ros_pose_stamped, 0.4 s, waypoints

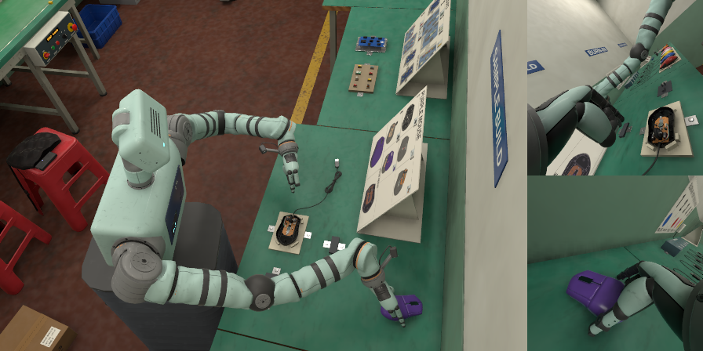R 709 -174 13, 36 8 -93, 23 -97 0, 61, tips 13 -11 103, 13 89 104, 5 36 62. L 421 167 118, 7 -55 -83, -31 78 -54, 0, tips 18 -37 68, 15 -40 104, 5 -36 62. Base. Camera 529 -684 1238, -14 62 -77, 99 7 -13
right_pose: {position: {x: 0.7087, y: -0.1738, z: 0.0132}, orientation: {x: -0.975, y: -0.112, z: -0.189, w: 0.020}}
right_gripper: {position: 0.0605}
right_thumb: {thumb_x: 0.0128, thumb_y: -0.0106, thumb_z: 0.1032}
right_index: {index_x: 0.0126, index_y: 0.0887, index_z: 0.1039}
right_middle: {middle_x: 0.0055, middle_y: 0.0364, middle_z: 0.0623}
left_pose: {position: {x: 0.4211, y: 0.1666, z: 0.1176}, orientation: {x: 0.160, y: -0.943, z: 0.290, w: 0.010}}
left_gripper: {position: 0.0000}
left_thumb: {thumb_x: 0.0181, thumb_y: -0.0373, thumb_z: 0.0675}
left_index: {index_x: 0.0146, index_y: -0.0403, index_z: 0.1043}
left_middle: {middle_x: 0.0050, middle_y: -0.0363, middle_z: 0.0623}
base: {forward: 0.0000, left: 0.0000, turn_left: 0.000}

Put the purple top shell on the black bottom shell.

right_pose: {position: {x: 0.7088, y: -0.1739, z: 0.0132}, orientation: {x: -0.975, y: -0.111, z: -0.189, w: 0.020}}
right_gripper: {position: 0.0469}
right_thumb: {thumb_x: 0.0129, thumb_y: -0.0009, thumb_z: 0.1041}
right_index: {index_x: 0.0126, index_y: 0.0810, index_z: 0.1047}
right_middle: {middle_x: 0.0054, middle_y: 0.0365, middle_z: 0.0628}
left_pose: {position: {x: 0.4211, y: 0.1666, z: 0.1175}, orientation: {x: 0.160, y: -0.943, z: 0.290, w: 0.010}}
left_thumb: {thumb_x: 0.0189, thumb_y: -0.0368, thumb_z: 0.0673}
left_index: {index_x: 0.0146, index_y: -0.0399, index_z: 0.1042}
left_middle: {middle_x: 0.0049, middle_y: -0.0359, middle_z: 0.0627}
